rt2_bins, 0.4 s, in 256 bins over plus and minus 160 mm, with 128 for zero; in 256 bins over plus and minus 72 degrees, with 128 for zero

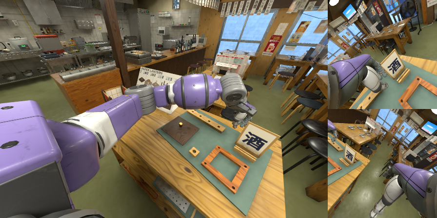R 421 -361 353, 0 0 -100, 100 0 0, 96, tips 15 -12 123, 21 106 124, 4 106 125, -13 107 122. L 598 28 215, 6 -3 -100, -88 47 -7, 15, tips 15 -32 124, 24 -61 126, 6 -62 125, -10 -40 66. Base. Head 40 37. Camera 133 55 555, 61 51 -60, 65 -76 0

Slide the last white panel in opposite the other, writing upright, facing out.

0 128 128 128 128 128 128 0 128 128 128 128 128 128 128 128 128 128 128 128 128 128 128 128 128 128 216 128 128 128 128 128 128 128 128 128 128 128 128 132 104 130 128 128
